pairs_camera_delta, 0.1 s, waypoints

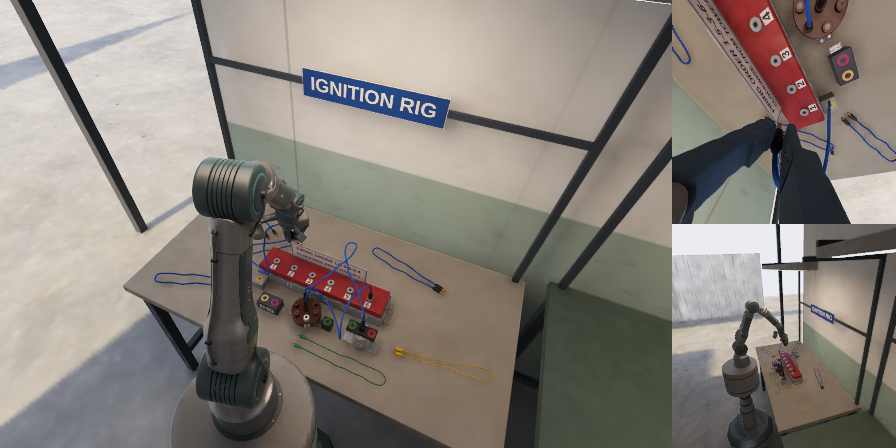R -154 44 1233, -8 44 90, -95 25 -20, 12. Base. Camera 1179, 2 -70 -71

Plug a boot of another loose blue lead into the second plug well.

position x=+0 y=+23 z=+22 rotation rx=-0.2 ry=-2.0 rz=+1.1 grip=-12 | base forward=+0 left=+0 turn_left=+0.0
